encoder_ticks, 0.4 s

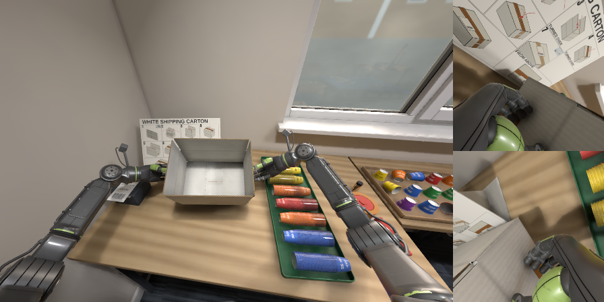R joints 41 33 -25 78 84 -79 77, 557 -147 157, -16 97 -21, 59 -8 -80, 46, tips 16 17 124, 21 78 125, 4 77 125, -13 78 122, -27 80 110. L joints 39 37 -29 70 106 -61 53, 586 169 161, -8 -100 -2, -78 6 62, 47, tips 15 -16 124, 20 -79 126, 4 -77 125, -13 -78 122, -27 -80 109. Torso joints 415. Base. Head -5 38. Camera 110 -7 617, 79 -6 -61, -8 -100 0
2519,2428,1766,2940,3008,1150,2920,46,16,17,124,21,78,125,4,77,125,-13,78,122,-27,80,110,2494,2469,1720,2847,3250,1356,2650,47,15,-16,124,20,-79,126,4,-77,125,-13,-78,122,-27,-80,109,415,0,0,2048,1995,2478

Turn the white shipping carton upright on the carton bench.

2628,2351,1715,2695,3030,1041,2935,42,20,19,124,22,76,125,5,77,125,-13,78,122,-27,80,110,2614,2407,1641,2662,3224,1235,2749,45,15,-16,124,21,-75,125,4,-77,126,-13,-78,122,-27,-80,109,416,0,0,2048,1994,2478
